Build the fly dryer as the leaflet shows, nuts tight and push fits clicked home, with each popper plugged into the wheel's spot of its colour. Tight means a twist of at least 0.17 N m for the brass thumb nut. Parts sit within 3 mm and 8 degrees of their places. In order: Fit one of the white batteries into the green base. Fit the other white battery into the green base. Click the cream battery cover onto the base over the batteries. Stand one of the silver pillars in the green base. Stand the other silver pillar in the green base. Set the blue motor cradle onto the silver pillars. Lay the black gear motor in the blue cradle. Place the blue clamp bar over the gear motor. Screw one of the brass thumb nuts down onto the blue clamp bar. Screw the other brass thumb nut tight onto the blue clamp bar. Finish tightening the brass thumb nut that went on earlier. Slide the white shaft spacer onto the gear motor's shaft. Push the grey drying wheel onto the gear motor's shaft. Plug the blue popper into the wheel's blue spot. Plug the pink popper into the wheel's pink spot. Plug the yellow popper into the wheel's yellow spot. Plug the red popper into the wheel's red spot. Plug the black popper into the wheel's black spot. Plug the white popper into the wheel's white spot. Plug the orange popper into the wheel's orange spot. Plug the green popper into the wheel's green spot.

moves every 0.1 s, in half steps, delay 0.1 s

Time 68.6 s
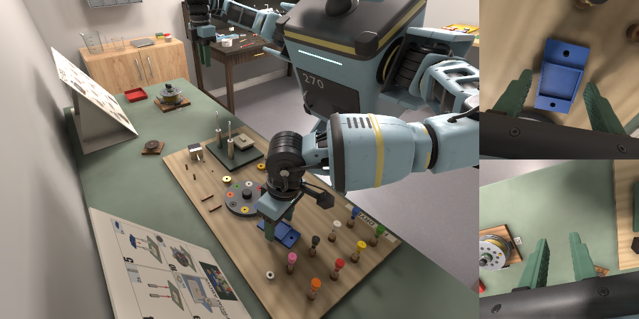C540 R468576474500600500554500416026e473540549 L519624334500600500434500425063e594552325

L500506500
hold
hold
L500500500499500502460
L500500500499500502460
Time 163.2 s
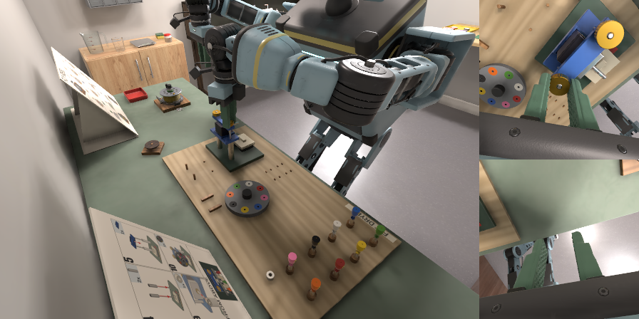C540 R468576474501600500450500587032e475536550 L490592400499600499546501589024e551548353

L500500500500424500500e503490499
L500500500502404501500
L500500500502396501500
L500500500500396500500e502488501
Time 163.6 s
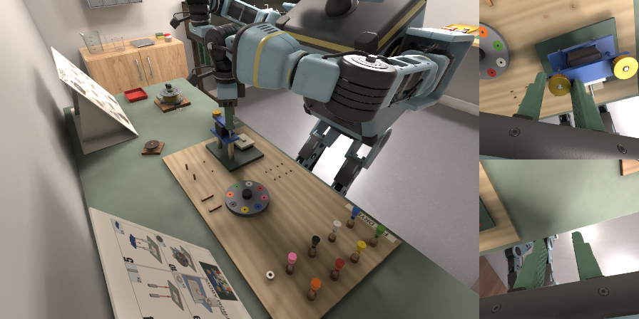C540 R468576474501600500450500587032e475536550 L490592400499600500486500599032e552547353

L500500500500394500500
L500500500500394500500
L500500500500394500500e503492499
L500500500500396500500
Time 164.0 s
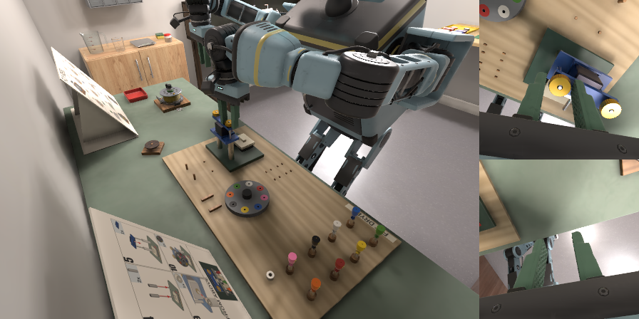C540 R468576474501600500450500587032e475536550 L490592400500600500419500558032e552545353

L500500500502396501500
L500502500502402501500e501490498
L500500500500440500500
L500498500500480500500
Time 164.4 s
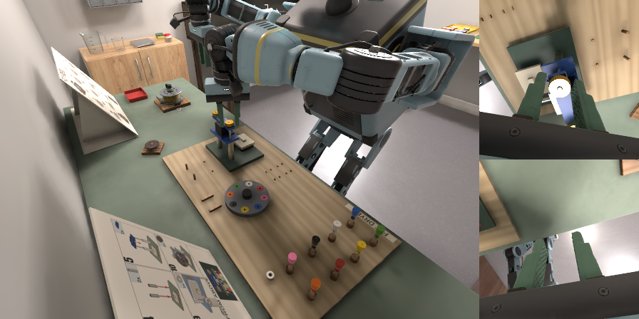C540 R468576474501600500450500587032e475536550 L490592400499600500401499488032e552543353

hold
hold
L500500500500500500492
hold
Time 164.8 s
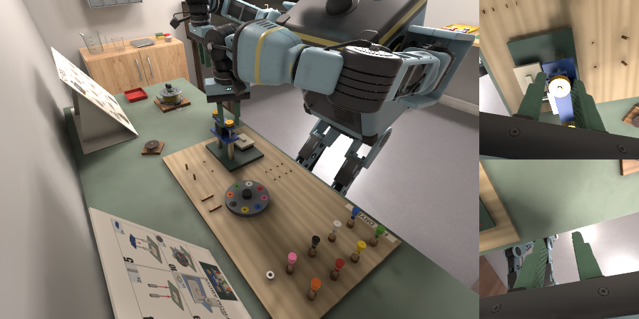C540 R468576474501600500450500587032e475535550 L490592400499600500401499485031e552543353

L500500500500500500492
hold
L502500501498504499500
L502500501498524499492
